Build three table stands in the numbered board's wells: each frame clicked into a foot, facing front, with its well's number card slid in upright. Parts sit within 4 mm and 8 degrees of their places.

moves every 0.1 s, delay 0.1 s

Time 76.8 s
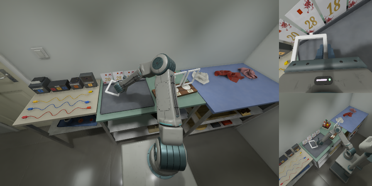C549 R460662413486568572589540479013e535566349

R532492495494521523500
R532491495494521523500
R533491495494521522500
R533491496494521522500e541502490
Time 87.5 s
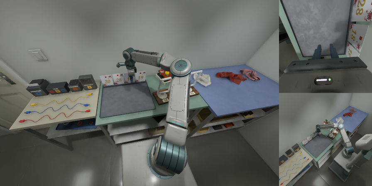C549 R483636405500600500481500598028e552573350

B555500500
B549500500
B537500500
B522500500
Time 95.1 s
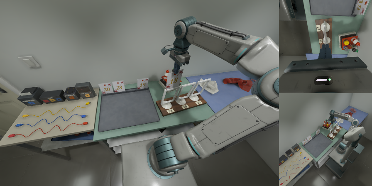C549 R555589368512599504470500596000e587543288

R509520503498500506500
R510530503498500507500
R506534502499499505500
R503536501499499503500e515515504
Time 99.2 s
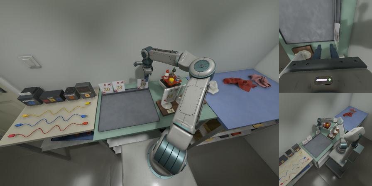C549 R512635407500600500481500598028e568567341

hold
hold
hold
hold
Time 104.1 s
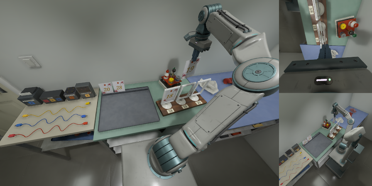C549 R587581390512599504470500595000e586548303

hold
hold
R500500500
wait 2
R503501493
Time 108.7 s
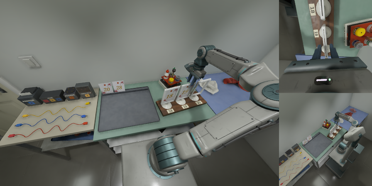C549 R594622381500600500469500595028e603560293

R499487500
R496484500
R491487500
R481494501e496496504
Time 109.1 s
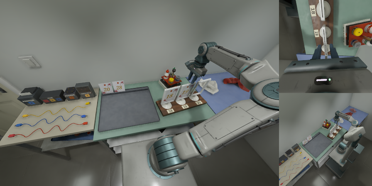C549 R592616381500600501469499595028e601557293

R470500502e494496507
R458505503500500499500e490493510
R447506504500501498500e485490514
R439507504500502498500e482489517
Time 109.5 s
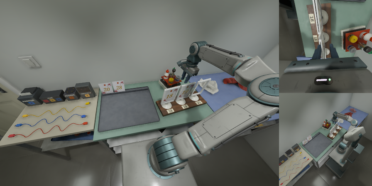C549 R576618382502600500470500595028e597555297

R437508505501502498500e479489520
R437508504e477490522
R437507504501501498500e475491525
R437508504500502498500e473493528
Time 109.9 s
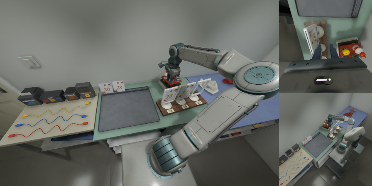C549 R549621384505600501472500596028e587550306

R437508505500502498500e470495529
R437508505501501499500e468497529
R437507504501501499500e466499530
R437507504501502498500e464501531
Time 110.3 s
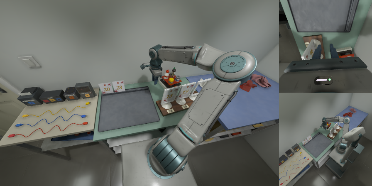C549 R522624386508600501474501597028e574549319

R437507505501502498500e462504532
R437508505501501498500e460506531
R437508505501501498500e457509530
R437508505501502499500e455511528
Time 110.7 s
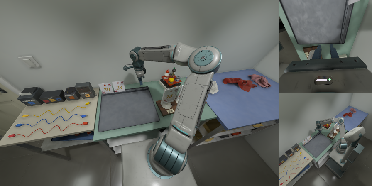C549 R495628388511599502476501597028e556551333

R437508504501502499500e453514526
R437507504501501498500e450516524
R437507504501501498500e447519522
R437507505501502498500e445520518
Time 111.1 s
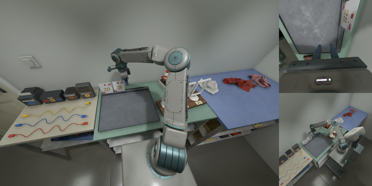C549 R469631390514599502479501598028e535558343

R437508505501502498500e442523515
R438508504e442525510
R442508504501501499500e444526505
R449506504e448525501
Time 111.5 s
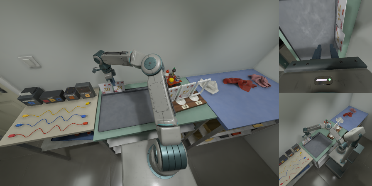C549 R443634392517599502481501598028e510568348

R457505503e455522499
R466504502501500500500e464519497
R476503502
R485502501
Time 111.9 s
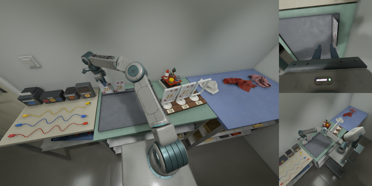C549 R428636392517598503482500598028e494577347

hold
hold
hold
hold
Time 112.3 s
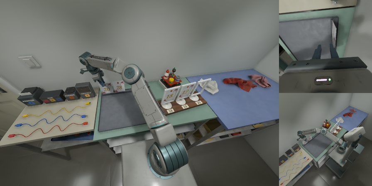C549 R426636393517598503482500598028e492578346

hold
R499500507
R497502515
R496504522
R496505524500501500500
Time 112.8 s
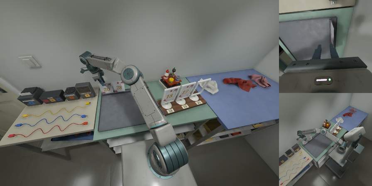C549 R425637397517599503482500598028e488582346

R497508519500501500500
R499513511
R500514505
R500512502
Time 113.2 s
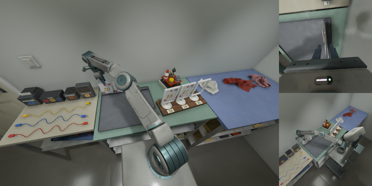C549 R425641403517598503482500598028e482589345

R500508500
R500503500
hold
hold
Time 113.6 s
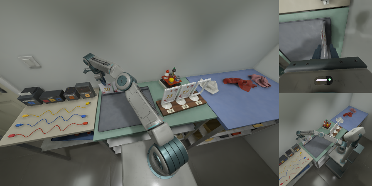C549 R424644404517598503482500598028e482590346

hold
R500500500500500500472
hold
hold
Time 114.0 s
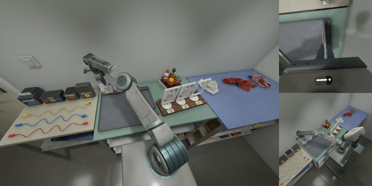C549 R424644404517598503482500598000e482590346

hold
R500495500
R500485500
R501477498
R502475494
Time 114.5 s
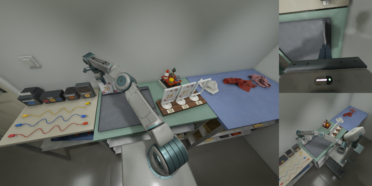C549 R424640404517598503482500598000e481588344

R506476489
R512476484e527472504
R523479484e539468507
R534482489e546468507
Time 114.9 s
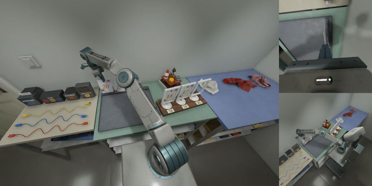C549 R428630399517598503482500598000e491577346

R546485495500500499500e551468504
R556485498500499499500e555469501
R562484500500499499500e557470497
R564484500500499499500e555472492
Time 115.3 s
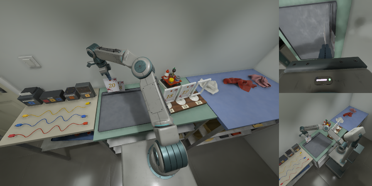C549 R448623397518598504481499598000e515564346

R563484500500499499500e552474488
R563485500500499498500e549477485
R564484501499499498500e546479482
R564485501499499499500e543481479
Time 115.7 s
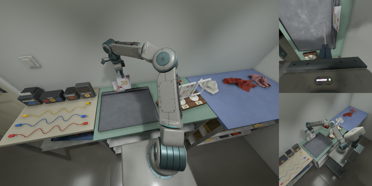C549 R475617397520598505480499598000e536554340

R564484501500499499500e541482477
R564484500500499498500e538484476
R564484500500499498500e535486475
R563485501500499498500e532488474
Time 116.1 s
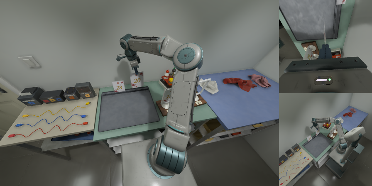C549 R502610397521598505478499598000e552547329

R563485501e529490474
R563484500500499499500e527492475
R564484500500498498500e526494476
R564484501e524495478
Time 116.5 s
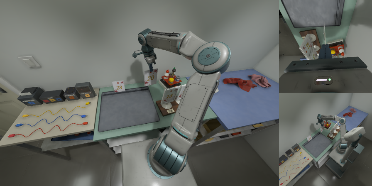C549 R529603397523597506476499597000e564543318

R563485501500499498500e522497480
R563485501e520500482
R563485501500499499500e519502484
R563485501500499499500e518503486
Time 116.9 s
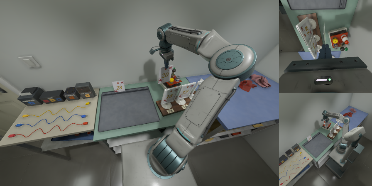C549 R556597398525597507475500597000e573543310

R564485500500499498500e517504489
R564484500500499498500e517506491
R563484501500499498500e516507494
R563485501501499498500e515509498
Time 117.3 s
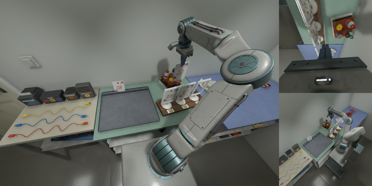C549 R583590398526596508473500596000e581545307

R561486501e513511501
R559486500500499499500e512512505
R552487501e509511508
R543489501500500499500e507511510
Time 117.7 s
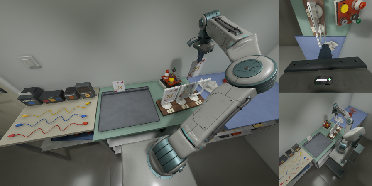C549 R608584398527596508472500596000e586550308

R533492501
R525494500
R515496500
R506498500
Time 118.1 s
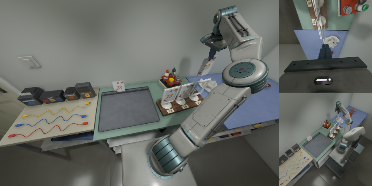C549 R621581398528596508472500596000e587553312

hold
R500500500
hold
hold
hold
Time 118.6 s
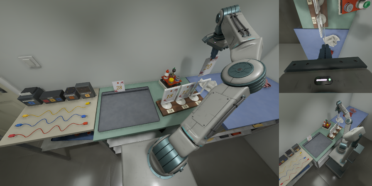C549 R622581398528596508472500596000e587553312

R503501492500499500500
R506502484500498500500
R507504481
R505506485500499500500
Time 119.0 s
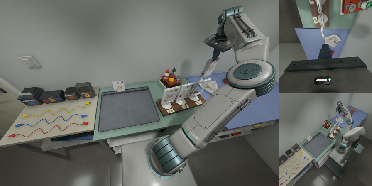C548 R624582393528596509470500595000e589551306

R503508492
R501507496
R498506499
R496506499e503501496
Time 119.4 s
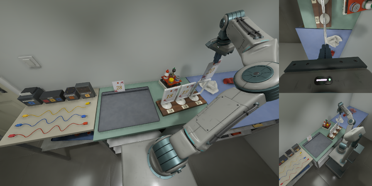C549 R625585391528596509470500595000e590550302

R495506499e504501496
R497507499
R498507500
R500507500
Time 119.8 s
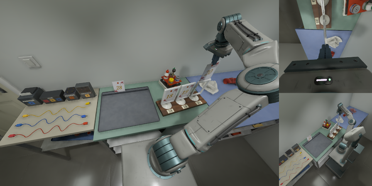C549 R623588390528596509470500595000e591551300

hold
hold
R499500500
hold
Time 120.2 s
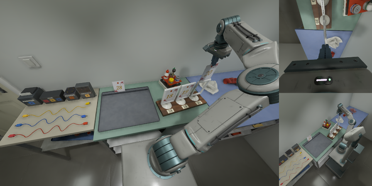C549 R624589390528596509470500595000e592551300

hold
hold
R505509501499499503500
R509520503498499506500
R510530504498500506500
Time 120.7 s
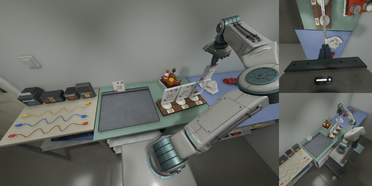C549 R625591391525596508469500595000e594553302

R507534503498500505500e513516504
R503535501499500503500e513515500
R503536501499500503500e512514499
R502535501e511512499
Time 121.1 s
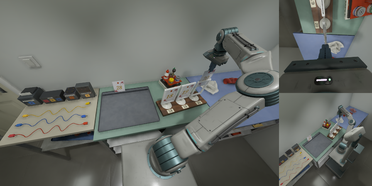C549 R627606392519598506469500595000e599559303

R501532500500500502500
R500526500
R500519500
R500513500
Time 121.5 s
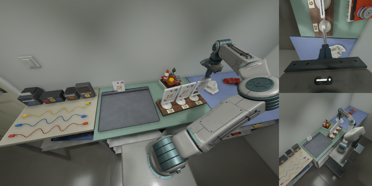C549 R628618392517598506469500595000e602563302

R500509500
R500504500
hold
hold
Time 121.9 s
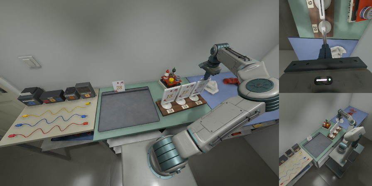C549 R628622392517598506469500595000e602563302

hold
hold
R500500500500500500528
hold
hold
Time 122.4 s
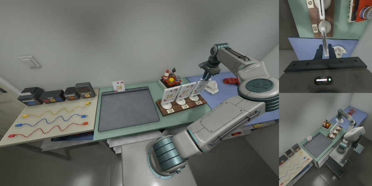C549 R628621392517598506469500595028e602563302

hold
R500495500
R500487500
R500480496e497495498
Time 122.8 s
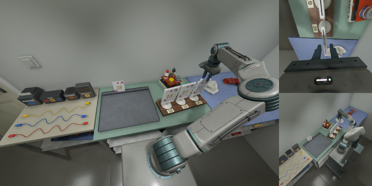C549 R628619392517598506469500595028e602563302

R501478488e498492491
R504477478e499488481
R506476469
R506477466
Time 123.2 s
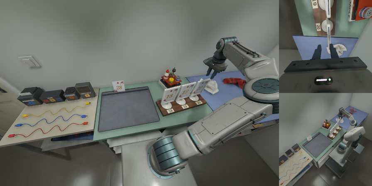C549 R629609384517598506469500595028e601558294

R506479468
R505483474
R504487480e499494484
R502492488
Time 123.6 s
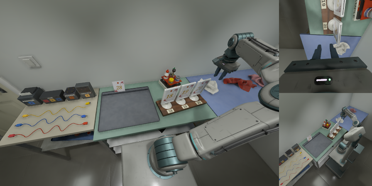C549 R632602372517598506469500595028e599552284

R501497495
hold
R500500500
hold
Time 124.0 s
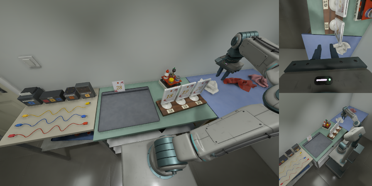C549 R632601371517598506469500595028e599552283

hold
hold
hold
hold
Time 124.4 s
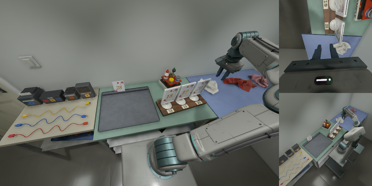C549 R632601371517598506469500595028e599552283

hold
hold
hold
hold
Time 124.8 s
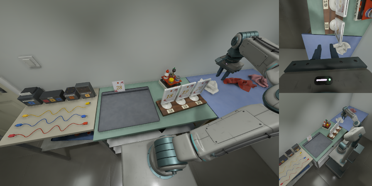C549 R632601371517598506469500595028e599552283

done
